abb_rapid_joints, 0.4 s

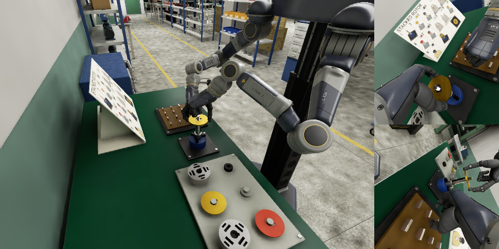R joints 72 50 -98 101 74 -55 -74, 452 -150 45, 40 0 -92, 0 100 0, 20, tips 15 22 124, 16 71 125, 6 43 74, -10 40 66, -21 39 60. L joints 28 50 -71 105 34 -82 30, 477 20 139, -1 -1 -100, -87 49 1, 73, tips 15 -4 125, 24 -92 126, 6 -92 125, -10 -43 56, -22 -42 51. Torso joints 605. Base. Camera 745 612 564, -28 -77 -58, -94 35 -1
T_ROB_R: MoveAbsJ [71.7,49.9,-97.8,101.5,73.9,-54.9,-73.7], vmax, fine, tool0;
T_ROB_R: g_MoveTo 19.8;
T_ROB_R: Set_thumb [15.1,22.3,124.1];
T_ROB_R: Set_index [15.7,70.9,124.9];
T_ROB_R: Set_middle [6.1,43.4,74.3];
T_ROB_R: Set_ring [-9.7,40.1,66.4];
T_ROB_R: Set_little [-21.5,39.2,59.9];
T_ROB_L: MoveAbsJ [28.5,50.2,-71.2,104.9,34.4,-81.9,29.9], vmax, fine, tool0;
T_ROB_L: g_MoveTo 72.6;
T_ROB_L: Set_thumb [15.1,-4.3,125.2];
T_ROB_L: Set_index [23.9,-91.7,125.9];
T_ROB_L: Set_middle [6.2,-92.1,125.5];
T_ROB_L: Set_ring [-9.8,-42.8,55.9];
T_ROB_L: Set_little [-22.0,-42.1,50.9];
Set_torso [604.7];
Set_base [0.0,0.0,0.0];

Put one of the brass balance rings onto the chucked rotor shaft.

T_ROB_R: g_MoveTo 20.2;
T_ROB_R: Set_thumb [15.3,22.2,124.2];
T_ROB_R: Set_index [15.6,71.0,124.9];
T_ROB_R: Set_middle [6.1,43.5,74.3];
T_ROB_R: Set_ring [-9.7,40.1,66.5];
T_ROB_R: Set_little [-21.2,39.2,59.8];
T_ROB_L: MoveAbsJ [28.9,49.5,-71.7,104.8,33.8,-81.3,29.6], vmax, fine, tool0;
T_ROB_L: g_MoveTo 58.0;
T_ROB_L: Set_thumb [17.7,-49.9,116.2];
T_ROB_L: Set_index [21.9,-68.9,125.0];
T_ROB_L: Set_middle [6.0,-69.0,121.5];
T_ROB_L: Set_ring [-9.9,-43.0,55.8];
T_ROB_L: Set_little [-21.3,-41.2,51.6];
Set_base [0.1,0.0,0.0];
